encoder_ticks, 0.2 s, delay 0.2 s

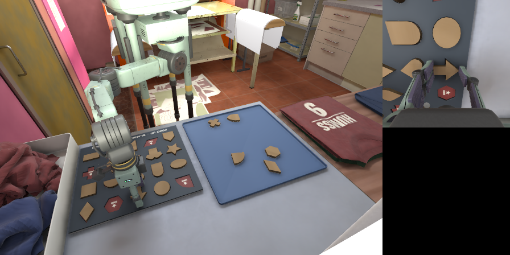R joints 73 96 -85 72 94 -97 -79, 721 -368 30, 0 0 -100, 98 -19 0, 56. Torso joints 594. Base. Camera 1099 -360 558, -68 34 -65, 49 87 -5
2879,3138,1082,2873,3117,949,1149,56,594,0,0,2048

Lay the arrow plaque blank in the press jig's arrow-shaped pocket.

2879,3138,1082,2873,3117,948,1149,71,594,0,0,2048
